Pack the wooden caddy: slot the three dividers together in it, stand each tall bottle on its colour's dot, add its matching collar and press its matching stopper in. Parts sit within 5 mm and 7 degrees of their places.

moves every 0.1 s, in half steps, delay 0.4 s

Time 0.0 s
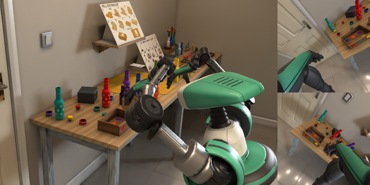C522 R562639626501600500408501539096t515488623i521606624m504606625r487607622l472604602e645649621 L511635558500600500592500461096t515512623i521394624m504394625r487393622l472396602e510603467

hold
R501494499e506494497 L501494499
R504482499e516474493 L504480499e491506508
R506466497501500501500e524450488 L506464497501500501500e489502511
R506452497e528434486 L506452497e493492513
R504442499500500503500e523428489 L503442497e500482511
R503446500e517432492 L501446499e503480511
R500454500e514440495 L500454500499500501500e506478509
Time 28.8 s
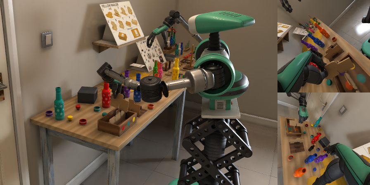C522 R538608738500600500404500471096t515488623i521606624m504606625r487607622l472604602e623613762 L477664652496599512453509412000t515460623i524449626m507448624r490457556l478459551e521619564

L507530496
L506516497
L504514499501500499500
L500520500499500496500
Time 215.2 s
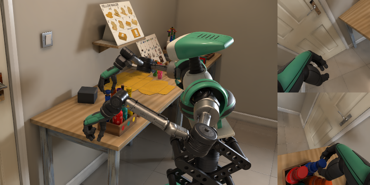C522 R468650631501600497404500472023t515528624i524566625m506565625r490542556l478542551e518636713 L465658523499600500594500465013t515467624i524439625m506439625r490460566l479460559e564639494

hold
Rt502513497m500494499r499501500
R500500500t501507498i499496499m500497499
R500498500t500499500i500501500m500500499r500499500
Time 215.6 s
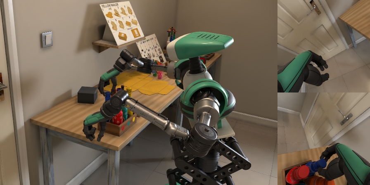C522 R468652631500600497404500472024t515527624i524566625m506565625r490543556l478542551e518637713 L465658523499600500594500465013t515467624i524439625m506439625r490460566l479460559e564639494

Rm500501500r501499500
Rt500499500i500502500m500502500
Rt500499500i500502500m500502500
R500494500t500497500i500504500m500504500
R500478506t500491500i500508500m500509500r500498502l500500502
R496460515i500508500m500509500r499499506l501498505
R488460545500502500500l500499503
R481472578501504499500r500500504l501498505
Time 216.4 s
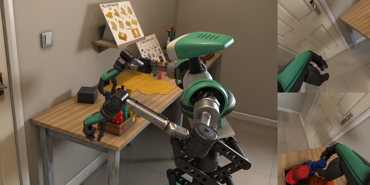C522 R468652631501600497404500472028t515525624i524569625m506568625r491542556l478542551e518636713 L465658523499600500594500465013t515467624i524439625m506439625r490460566l479460559e564639494

R473490613501506499500r500500502l500499504
R467506630500508500500r500500502e558504572
R466520637500512500500r500500502
R466526637500516500500r500500502l501500501
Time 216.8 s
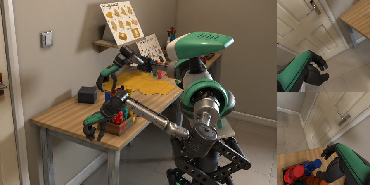C522 R466645637500600497404499473045t515517625i524577625m506577625r490541562l478541555e521634717 L465658523499600500594500465013t515467624i524439625m506439625r490460566l479460559e564639494

R467532635500520500500r500500502
R466536634500522500500
R467540632501526501500
R467542632503528500500
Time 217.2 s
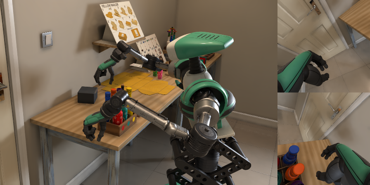C522 R460647662500600497402500480046t515516624i524577625m506577625r490540564l478539559e533636730 L465658523499600500594500465013t515467624i524439625m506439625r490460566l479460559e564639494

R468546631501528499500e539498523
R467548630500528500500
R467550630501528501500
R467552630501528501500
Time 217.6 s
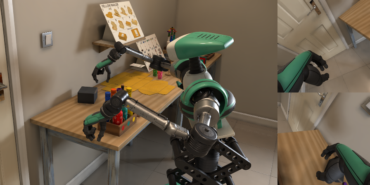C522 R453654689500600497400499496046t515516624i524577625m506577625r490540566l479539559e543638737 L465658523499600500594500465013t515467624i524439625m506439625r490460566l479460559e564639494

R467554627501524501500
R467556627501520501500
R467558624501516501500
R469562620501512501500
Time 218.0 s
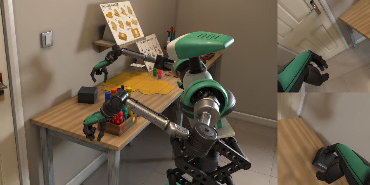C522 R446664716500600498401500515046t515516624i524577625m506577625r490540566l479539559e548638740 L465658523499600500594500465013t515467624i524439625m506439625r490460566l479460559e564639494

R470566613501510501500e473512484
R473566601
R478558575501504501500
R485548545501502501500
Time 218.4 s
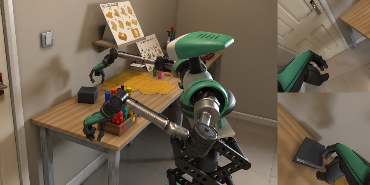C522 R440675742499600498404500528046t515516624i524577625m506577625r490540566l479539559e546641739 L465658523499600500594500465013t515467624i524439625m506439625r490460566l479460559e564639494

R493528518
hold
hold
hold
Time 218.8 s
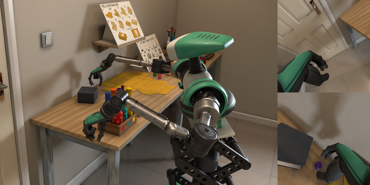C522 R435688761499600498405500533046t515516624i524577625m506577625r490540566l479539559e540644735 L465658523499600499594500465013t515467624i524439625m506439625r490460566l479460559e564639494

hold
R500500500
R500502500t500503500i500497500m500498500
R500510500t500505500i500495500m500496500
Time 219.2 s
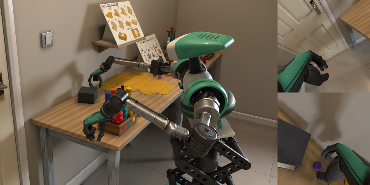C522 R435691762498600499406499533046t515516624i524577625m506577625r490540566l479539559e540644734 L465658523499600500594500465013t515467624i524439625m506439625r490460566l479460559e564639494

R500520500t500505500i500495500m500496500
R500530500t500505500i500495500m500496500
R500532500t500505500i500495500m500496500
R501526499t500504500i500495500m500496500
R501516499t500505500i500495500m500496500
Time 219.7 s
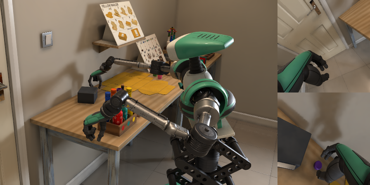C522 R435693762498600499406499533038t515520625i524573625m506574625r490540566l479539559e540645734 L465658523499600500594500465013t515467624i524439625m506439625r490460566l479460559e564639494

R501508499t500505500i500495500m500496500
Rt500502500i500499500m500496501
Rt500499500m500496501
Rm500495500
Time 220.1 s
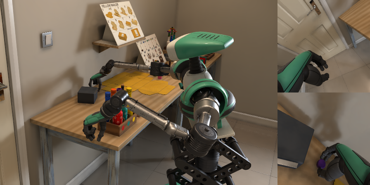C522 R435698762498600499406499533028t515525625i524567626m506569625r490540566l479539559e540647734 L465658523499600500594500465013t515467624i524439625m506439625r490460566l479460559e564639494

Rt500505499i499496499m500499499
Rt501512497i499494498m500498498r500500499l500500499
R500498500t501514497i499494499r500500497l500500497
R501488499m500497499
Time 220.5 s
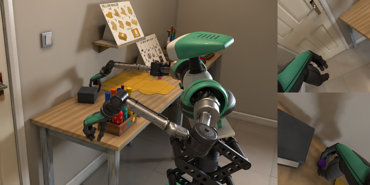C522 R435699762498600499406499533026t515524625i524567626m506565626r490540566l479539559e540647734 L465658523499600500594500465013t515467624i524439625m506439625r490460566l479460559e564639494

R507468496i499493499m500496499r500500497
R520444483i499492498r500500497l501501498
R539426465500498500500m500495498l501501498
R553418443500494500500t501512497m500495498r500500497l501501498
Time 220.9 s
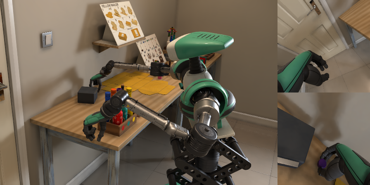C522 R435698762499600499406499533023t515528624i524567626m506566625r490540563l479539557e540647734 L465658523499600500594500465013t515467624i524439625m506439625r490460566l479460559e564639494

R560418422499492499500t501513497i499491498m500494498l500500498
R559424406499490499500t501515496i499491497r500501497l500500498
R557430398499486499500l500500498
R554436392499480499500l500501498
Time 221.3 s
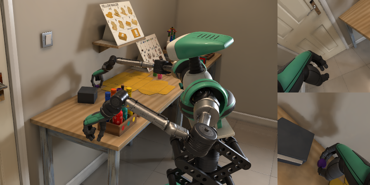C522 R441685755498600499405498531023t515528624i524566626m506565625r490540560l479540555e549643740 L465658523499600500594500465013t515467624i524439625m506439625r490460566l479460559e564639494

R554440389499476499500r499501498
R553446385499474499500
R550448382499474499500
R548452378497472497500t503514496r500502499e497488500
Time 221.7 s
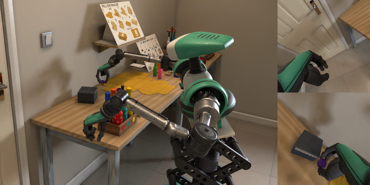C522 R452671735498600499402498522022t515528624i525566625m506565625r490541558l479541552e560637745 L465658523499600500594500465013t515467624i524439625m506439625r490460566l479460559e564639494

R547454376499472499500
R547456376499474499500
R546460375499478499500
R543462375499480499500
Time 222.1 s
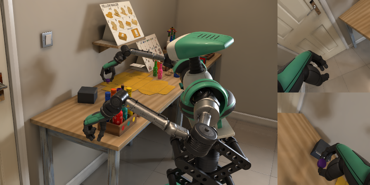C522 R463661712499600499400499504022t514528624i525566625m506564625r490542556l478541551e562634746 L465658523499600500594500465013t515467624i524439625m506439625r490460566l479460559e564639494

R541464373499484499500e438504477
R541466376499488499500
R540470383500492500500
R534476400500494500500
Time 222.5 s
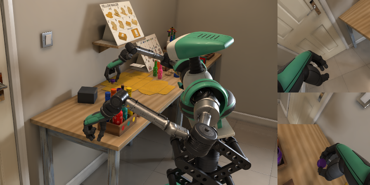C522 R472653687499600499401499488022t515528624i525566625m506564625r490543556l478541551e556635743 L465658523499600499594500465013t515467624i524439625m506439625r490460566l479460559e564639494

R525482423
R515488452
R507494479
R501498496499498499500
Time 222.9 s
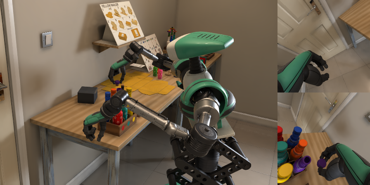C522 R480647664499600499402499482022t515528624i525566625m506564625r490543556l478541551e541635736 L465658523499600499594500465013t515467624i524439625m506439625r490460566l479460559e564639494

R500500500
hold
R500502500
R500508503499500501500
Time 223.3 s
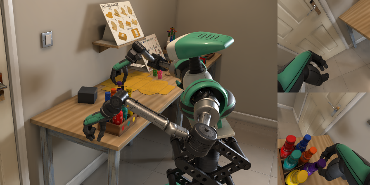C522 R482645657500600499402500481022t515528624i525566625m506564625r490543556l478541551e536635733 L465658523499600500594500465013t515467624i524439625m506439625r490460566l479460559e564639494

R501516504497500500500
R501520504497500500500
R501522501
R501522501
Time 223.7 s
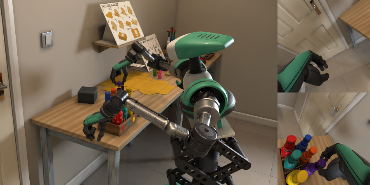C522 R481646657500600498402500480022t515528624i525566625m506564625r490543556l478541551e537635733 L465658523499600500594500465013t515467624i524439625m506439625r490460566l479460559e564639494

R501518501
R500512500t503514496i497490497
hold
R500502500
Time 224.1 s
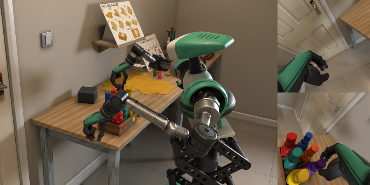C522 R482650658500600497402499480022t515528624i525566625m506564625r490543556l478541551e539637735 L465658523499600500594500465013t515467624i524439625m506439625r490460566l479460559e564639494

hold
hold
R500500500t501508498i499495499m500498499
Rt499500500i501500500m500500501
